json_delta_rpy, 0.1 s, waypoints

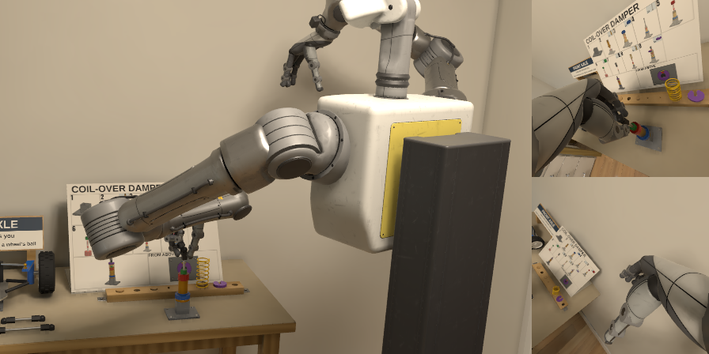R 525 -204 583, 0 0 -100, 100 0 0, 104, tips 9 -10 133, 25 112 135, 7 113 135, -11 113 131. L 549 127 169, 0 0 -100, -97 -26 0, 15, tips 16 -35 134, 26 -65 135, 6 -66 135, -11 -43 71. Base. Camera -839 1092 734, 74 -64 -21, -65 -76 6

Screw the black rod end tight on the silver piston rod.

{"right": {"position": {"x": 0.1, "y": 0.2, "z": 0.0}, "rotation": {"roll": 0.0, "pitch": -0.1, "yaw": 0.0}, "thumb": {"thumb_x": 0.0, "thumb_y": 0.1, "thumb_z": 0.0}}, "left": {"position": {"x": 0.1, "y": 0.2, "z": 0.0}, "rotation": {"roll": 0.0, "pitch": 0.0, "yaw": -2.2}, "grip": 0.10, "thumb": {"thumb_x": -0.2, "thumb_y": -2.0, "thumb_z": 0.0}, "index": {"index_x": 0.0, "index_y": 3.6, "index_z": -0.1}, "middle": {"middle_x": 0.0, "middle_y": 3.1, "middle_z": 0.0}, "ring": {"ring_x": 0.0, "ring_y": 0.0, "ring_z": -0.6}}, "base": {"forward": 0.8, "left": 0.4, "turn_left": 0.0}}
